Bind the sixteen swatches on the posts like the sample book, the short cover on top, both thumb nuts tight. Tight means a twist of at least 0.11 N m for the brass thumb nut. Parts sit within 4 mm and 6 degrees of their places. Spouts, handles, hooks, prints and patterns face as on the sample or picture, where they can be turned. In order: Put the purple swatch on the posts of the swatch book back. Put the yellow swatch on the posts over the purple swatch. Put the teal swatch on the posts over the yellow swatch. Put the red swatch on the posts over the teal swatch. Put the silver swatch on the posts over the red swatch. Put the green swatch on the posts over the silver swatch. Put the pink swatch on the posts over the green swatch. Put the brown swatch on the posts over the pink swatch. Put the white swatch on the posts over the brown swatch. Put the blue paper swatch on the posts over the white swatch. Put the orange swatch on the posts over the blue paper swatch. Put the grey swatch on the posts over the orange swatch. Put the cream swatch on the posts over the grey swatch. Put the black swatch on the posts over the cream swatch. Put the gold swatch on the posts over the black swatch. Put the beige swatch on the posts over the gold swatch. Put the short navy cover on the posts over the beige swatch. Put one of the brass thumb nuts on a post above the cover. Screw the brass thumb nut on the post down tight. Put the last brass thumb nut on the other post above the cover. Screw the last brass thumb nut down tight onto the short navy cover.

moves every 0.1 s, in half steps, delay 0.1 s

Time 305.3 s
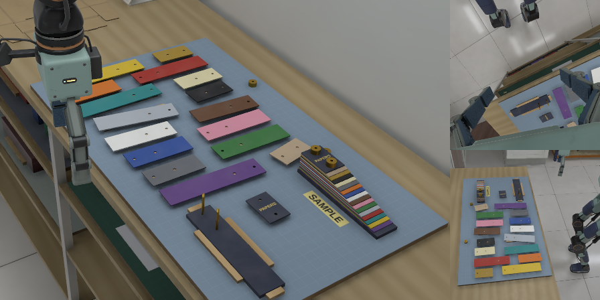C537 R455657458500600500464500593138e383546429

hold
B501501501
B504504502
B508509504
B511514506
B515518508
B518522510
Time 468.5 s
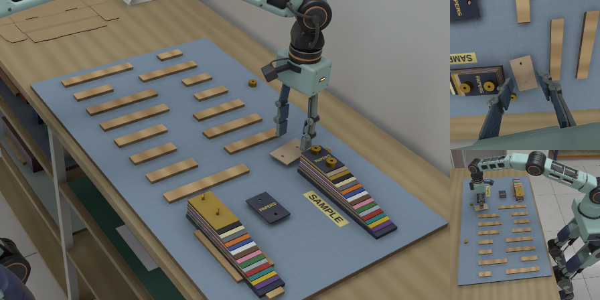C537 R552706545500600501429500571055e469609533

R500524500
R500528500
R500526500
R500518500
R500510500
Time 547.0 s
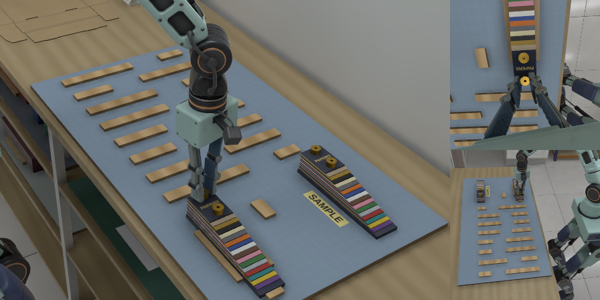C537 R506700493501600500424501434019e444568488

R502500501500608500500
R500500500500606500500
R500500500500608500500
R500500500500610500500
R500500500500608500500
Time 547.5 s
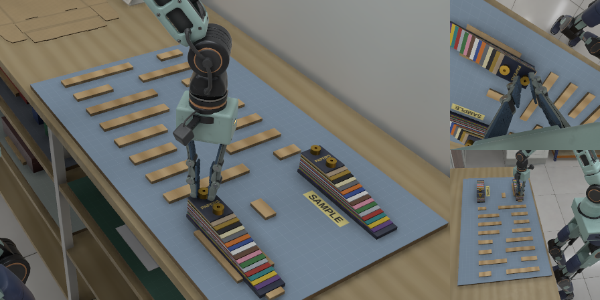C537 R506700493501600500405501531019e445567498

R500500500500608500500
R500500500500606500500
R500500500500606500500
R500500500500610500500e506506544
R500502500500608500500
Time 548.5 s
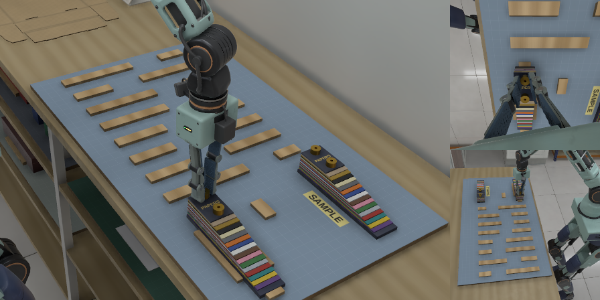C537 R506701493501600501573499569019e448569518

R498502499500608500500
R498502499500608500500
R498502499500608500500
R498502499500608500500
R498502499499608502500
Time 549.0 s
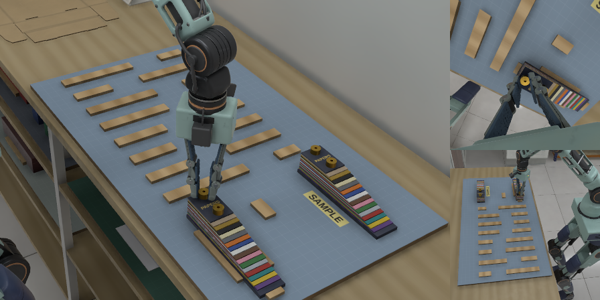C537 R506701493501600501596499473019e449573528

R498502499499608502500
R500502500500610500500
R500502500500608500500
R500502500500606500500e506532544
R500502500500604500500
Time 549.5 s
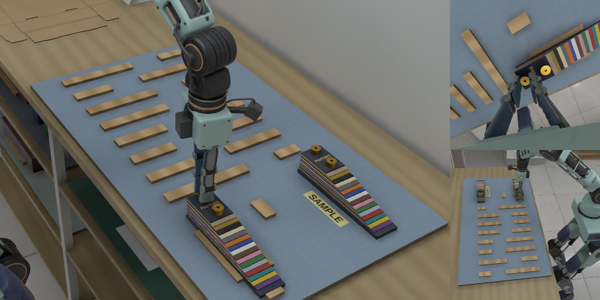C537 R506701493501600501526500403019e451579538

R499502502500590500500
R499502502500568500500
R499502502500540500500
hold
hold
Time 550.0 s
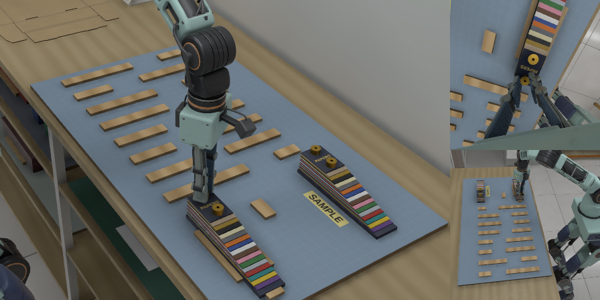C537 R506701493501600500464501407019e452585546

R499502502502500501510
R499502502502500501509
R500502500500498500500
hold
R500498500500494500500
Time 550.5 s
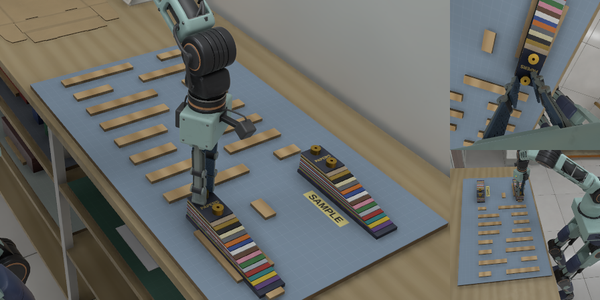C537 R506701493501600500464501407028e452585545

R500498500500470500500
R500500500500442500500
R500500500499414502500
R500500500499394502500
R501500498500386500500
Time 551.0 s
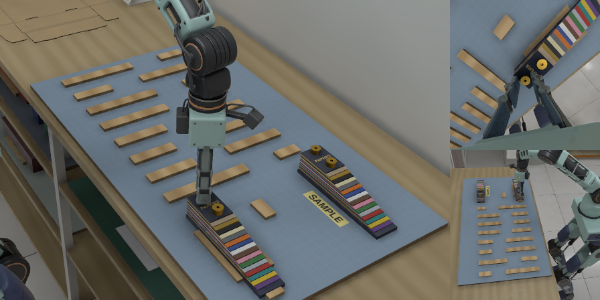C537 R506701493500600500515500401028e451582542

R500500500500384500500
R500500500500382500500
R500500500500384500500e494478465
R500498500500386500500
R499498502500386500500
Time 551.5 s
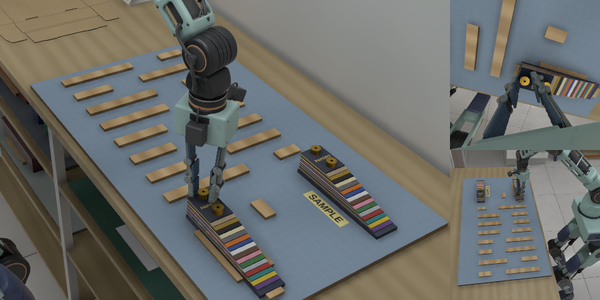C537 R506701493501600500595499469028e450575531

R500500500500384500500
R501500498500384500500
R500500500500386500500
R500500500500384500500
R500500500500384500500
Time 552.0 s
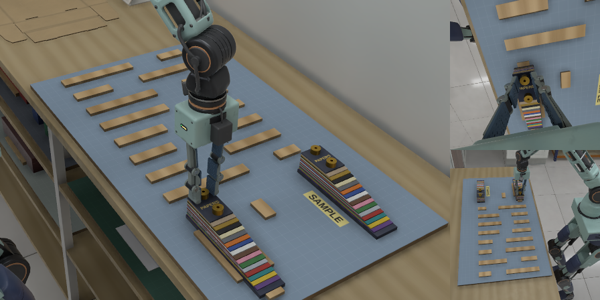C537 R506701493501600500570499571028e448570520

R500500500500386500500
R500500500499386502500
R500500500500386500500
R500500500500384500500
R500500500500384500500
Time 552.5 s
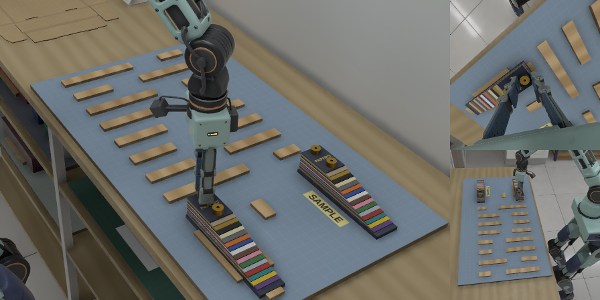C537 R506701493501600500468500595028e447567509

R500500500500384500500
R500500500500384500500
R500500500500386500500e498500470
R500500500500386500500
R500500500500384500500
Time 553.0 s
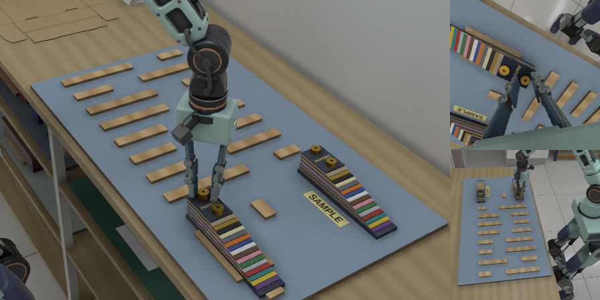C537 R506701493501600500401501514028e446567499

R498500499500384500500
R500500500500384500500
R500500500500388500500
R500500500500404500500
R500500500500426500487
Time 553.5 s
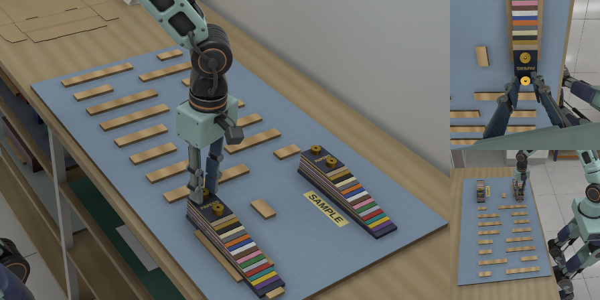C537 R506700493501600500441501419028e444568488

R500500500500460500500
R500500500
hold
R499500502500500500500
R499500502500500500495
hold
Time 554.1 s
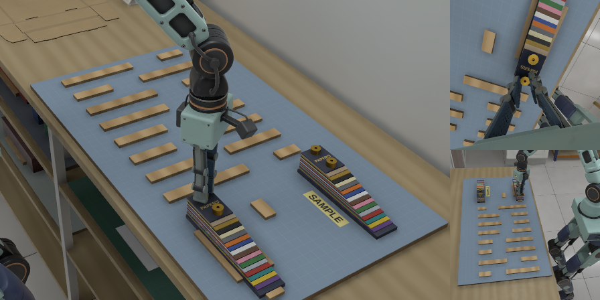C537 R506700493501600500464500407019e444569485

hold
R499500502500528500500
R499500502500558500500
R500500500500582500500
R500500500500598500500
R500500500500606500500
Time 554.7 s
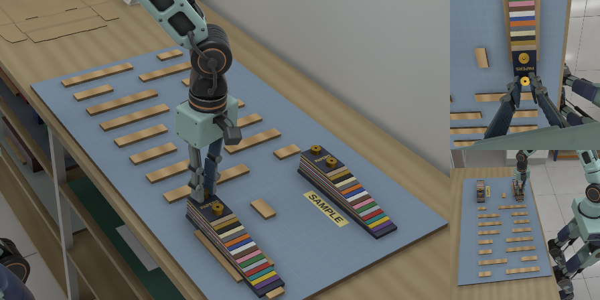C537 R506700493501600500424501434019e444568488

R502500501500608500500
R502500501500608500500
R502500501500610500500
R502500501500608500500
R502500501500608500500
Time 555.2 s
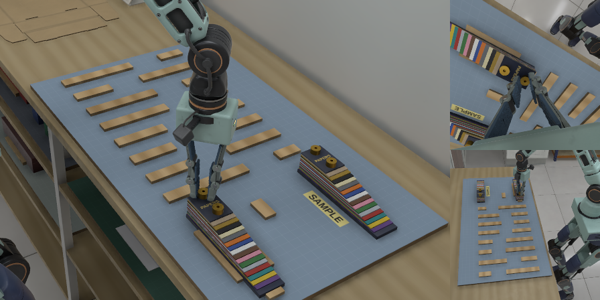C537 R506700493501600500405500531019e446567498

R500500500500608500500
R500500500500608500500
R500500500500608500500
R501500498500606500500e504506543
R501500498500608500500
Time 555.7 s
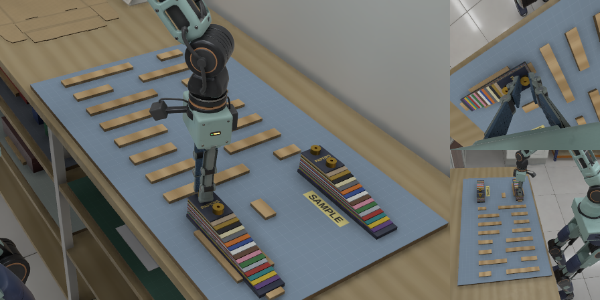C537 R506701493501600501479499598019e447567508

R501500498500608500500
R500500500500608500500
R500500500500608500500
R500500500500608500500
R500502500500608500500
